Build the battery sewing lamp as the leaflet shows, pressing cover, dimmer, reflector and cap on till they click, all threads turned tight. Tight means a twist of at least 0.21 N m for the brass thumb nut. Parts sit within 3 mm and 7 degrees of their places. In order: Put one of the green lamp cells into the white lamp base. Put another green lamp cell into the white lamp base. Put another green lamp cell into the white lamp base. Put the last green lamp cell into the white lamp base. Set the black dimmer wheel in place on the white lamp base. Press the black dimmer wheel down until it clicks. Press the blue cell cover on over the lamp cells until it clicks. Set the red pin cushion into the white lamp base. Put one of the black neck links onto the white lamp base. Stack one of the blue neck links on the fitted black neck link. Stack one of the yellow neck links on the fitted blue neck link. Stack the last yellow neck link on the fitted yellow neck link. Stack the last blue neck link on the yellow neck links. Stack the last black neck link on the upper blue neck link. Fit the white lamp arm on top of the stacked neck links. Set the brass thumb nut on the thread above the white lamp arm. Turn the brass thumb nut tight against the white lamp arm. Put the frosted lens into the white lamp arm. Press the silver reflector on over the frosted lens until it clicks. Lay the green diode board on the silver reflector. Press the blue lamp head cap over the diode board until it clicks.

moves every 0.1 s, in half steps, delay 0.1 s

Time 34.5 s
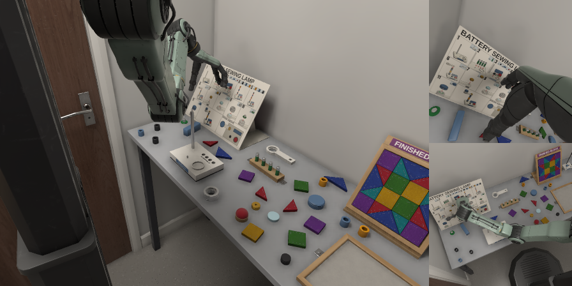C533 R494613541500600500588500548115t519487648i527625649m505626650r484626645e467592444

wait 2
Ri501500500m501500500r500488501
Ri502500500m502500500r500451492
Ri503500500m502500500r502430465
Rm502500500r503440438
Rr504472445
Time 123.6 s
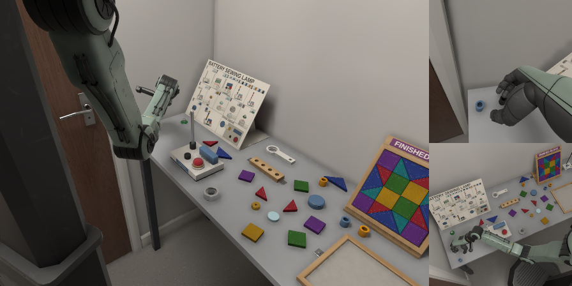C533 R430654536465594499498500600044t520524649i531588650m508588650r486548580e446609421

R450532494
R476522496501496502500
R494506499
R502500500500500500500
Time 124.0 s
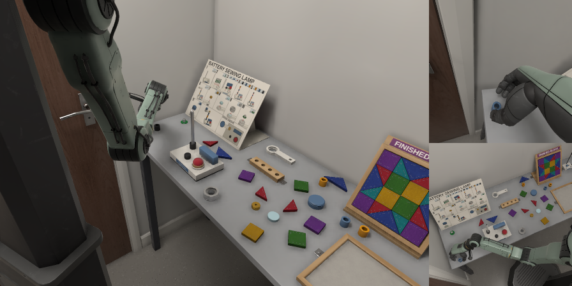C533 R421659535464593498493500600044t520524649i531588650m508588650r486548580e443610420

hold
hold
R500512500t500503500i500497500m500498500
R500526502t500506500i500494500m500494500
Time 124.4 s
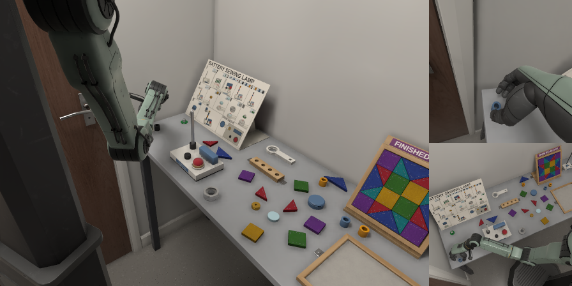C533 R421659535464593498493500600044t520524649i531587650m508588650r486548580e443610420

R500530500i500493500
R500528500t500505500i500493500m500494500
R500524500t500505500i500493500m500494500
R500518500t500505500i500493500m500494500
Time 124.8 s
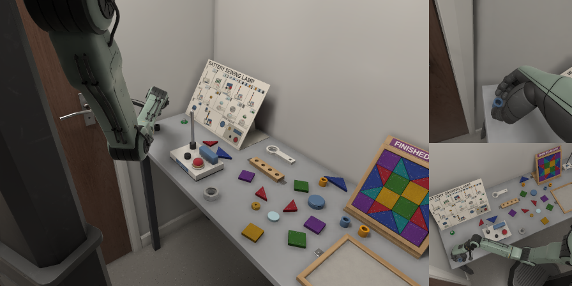C533 R421666535464593497493500600030t520531649i531579650m508581650r486548580e443610421

R500510500t499505500i500493500m500494500
Rt499505500i500493500m500494500
Rt500500499i500498500m500494500
Rt501505499i499497499m500498499
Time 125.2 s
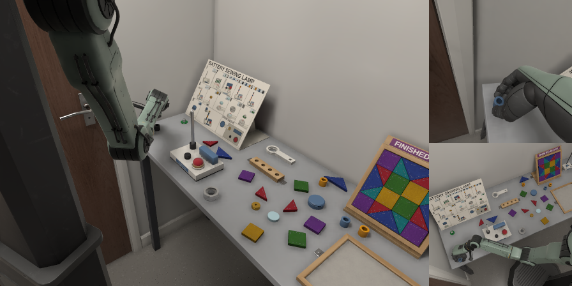C533 R421668535464593498493500600020t519534649i531572651m508574651r486548580e443610421

Rt501511497i499495498m500497498r500501498
Rt501518495i499492497m500495496r500500496
Rt501518495m500493497
Ri498492498r500500497
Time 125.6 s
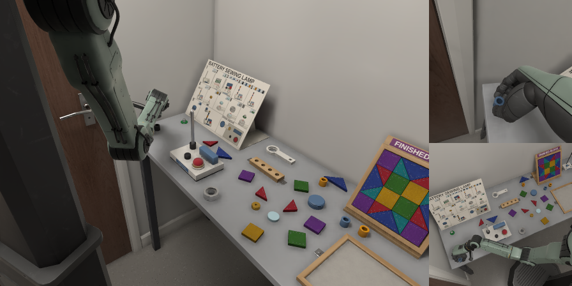C533 R421668535464593498493500600018t519536648i531571650m508574650r486549577e443610421

Rt502516496i498492497m499492497r500500497
Rt503516496r500500497
Rr500501497
R500496500r500501497
